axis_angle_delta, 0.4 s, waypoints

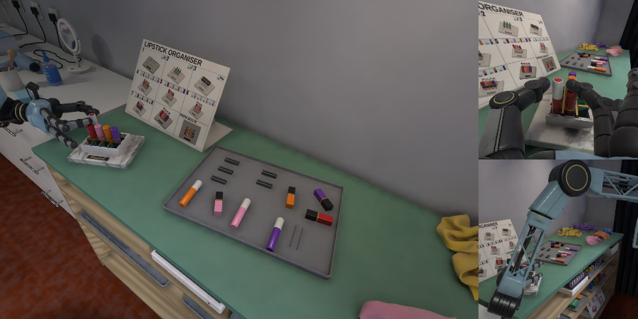R 659 313 113, 47 -89 -1, -89 -47 0, 26, tips 0 -26 176, 30 116 164, 0 23 178, -30 114 166. Camera 224 -422 581, 70 30 -65, 45 -89 8

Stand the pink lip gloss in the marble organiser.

position: 0.1 -3.9 3.0; rotation: 0.42 0.91 0.06 5.3; gripper: 2.7; thumb: 0.0 0.0 0.0; index: 0.0 0.9 -0.7; middle: 0.0 0.0 0.0; ring: 0.0 1.0 -0.9
